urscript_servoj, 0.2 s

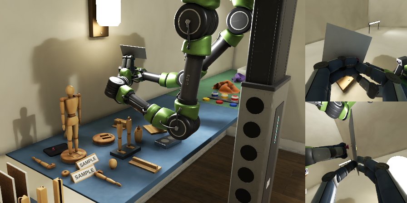R joints -9 33 62 102 -110 -87, 550 38 384, -37 54 76, 32 -69 65, 0, tips 0 -7 145, 12 8 146, -12 8 146. L joints 3 -2 113 87 -75 -66, 510 39 376, 25 -70 67, 18 -65 -74, 0, tips 0 8 130, 12 -7 131, -12 -5 130. Torso joints 624. Base. Camera -389 1140 594, 55 -78 -29, -81 -58 3
servoj([-0.1550, 0.5741, 1.0785, 1.7766, -1.9125, -1.5144]) # right
rq_move(255) # right
set_thumb([0.000, -0.007, 0.145]) # right
set_index([0.012, 0.008, 0.146]) # right
set_middle([-0.012, 0.008, 0.146]) # right
servoj([0.0544, -0.0301, 1.9734, 1.5124, -1.3165, -1.1572]) # left
rq_move(255) # left
set_thumb([0.000, 0.008, 0.130]) # left
set_index([0.012, -0.007, 0.131]) # left
set_middle([-0.012, -0.005, 0.130]) # left
set_torso([0.624])
set_base([0.000, 0.000, 0.0000])

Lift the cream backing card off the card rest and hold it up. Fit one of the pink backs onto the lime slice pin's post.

servoj([-0.1551, 0.5738, 1.0793, 1.7769, -1.9122, -1.5135]) # right
set_thumb([0.000, -0.003, 0.144]) # right
set_index([0.012, 0.003, 0.145]) # right
set_middle([-0.012, 0.002, 0.144]) # right
servoj([0.0549, -0.0342, 1.9815, 1.5116, -1.3170, -1.1533]) # left
set_thumb([0.000, 0.007, 0.129]) # left
set_index([0.012, -0.006, 0.130]) # left
